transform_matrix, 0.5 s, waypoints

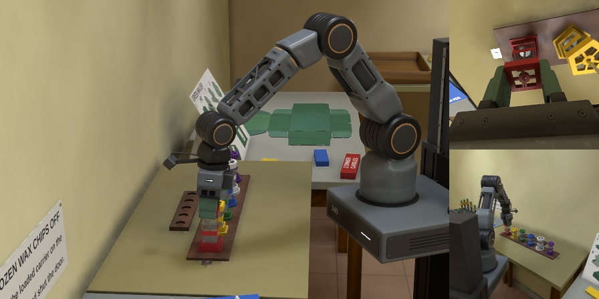R 543 58 105, 10 -4 -99, -40 -92 0, 42. Base. Camera 955 1569 758, -27 -91 -31, -95 30 -3
matrix: 0.910 -0.403 0.101 0.543 -0.401 -0.915 -0.040 0.058 0.109 -0.004 -0.994 0.105; gripper: 0.042
base: 0.000 0.000 0.000

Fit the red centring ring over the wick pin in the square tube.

matrix: 0.910 -0.402 0.102 0.542 -0.400 -0.915 -0.040 0.058 0.109 -0.004 -0.994 0.093; gripper: 0.080
